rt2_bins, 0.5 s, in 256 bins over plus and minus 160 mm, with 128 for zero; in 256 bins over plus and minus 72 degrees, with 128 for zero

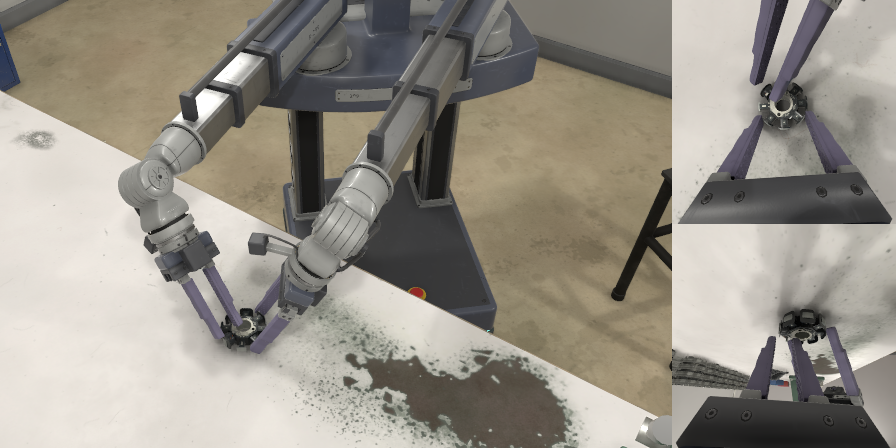R 668 -388 44, 53 37 -76, -58 82 0, 24. L 662 -337 21, -8 -50 -86, -99 17 0, 62. Camera 1389 -326 920, -72 10 -69, 15 99 0

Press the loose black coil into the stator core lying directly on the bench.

0 127 127 127 128 128 128 255 128 128 128 128 128 128 75
